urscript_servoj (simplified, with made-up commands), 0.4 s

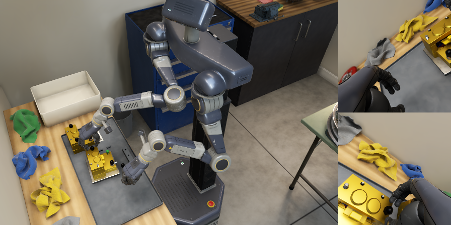R joints -74 73 103 95 -57 -45 -26, 517 -73 125, -1 -1 -100, 99 -13 -1, 28, tips 15 25 124, 23 68 125, 7 68 125, -10 40 66, -21 39 59. L joints 89 19 -102 121 7 -81 21, 416 189 123, 0 0 -100, -100 0 0, 28, tips 15 -25 124, 23 -68 126, 6 -68 126, -10 -40 66, -22 -39 60. Torso joints 645. Base. Camera 638 915 1272, -34 -62 -71, -88 48 0
right: servoj([-1.2843, 1.2785, 1.7945, 1.6655, -0.9996, -0.7835, -0.4469])
right: rq_move(181)
right: set_thumb([0.015, 0.025, 0.124])
right: set_index([0.023, 0.068, 0.125])
right: set_middle([0.007, 0.068, 0.125])
right: set_ring([-0.010, 0.040, 0.066])
right: set_little([-0.021, 0.039, 0.059])
left: servoj([1.5607, 0.3343, -1.7865, 2.1198, 0.1239, -1.4123, 0.3615])
left: rq_move(180)
left: set_thumb([0.015, -0.025, 0.124])
left: set_index([0.023, -0.068, 0.126])
left: set_middle([0.006, -0.068, 0.126])
left: set_ring([-0.010, -0.040, 0.066])
left: set_little([-0.022, -0.039, 0.060])
set_torso([0.645])
set_base([0.000, 0.000, 0.0000])

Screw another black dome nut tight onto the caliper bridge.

right: servoj([-1.0522, 1.1226, 1.6450, 1.6238, -0.5075, -1.3302, -1.3244])
right: set_ring([-0.010, 0.040, 0.065])
right: set_little([-0.021, 0.039, 0.060])
left: servoj([1.5656, 0.3356, -1.7931, 2.1171, 0.1236, -1.4076, 0.3630])
left: set_little([-0.021, -0.039, 0.060])
set_torso([0.646])
set_base([0.000, 0.000, -0.0001])
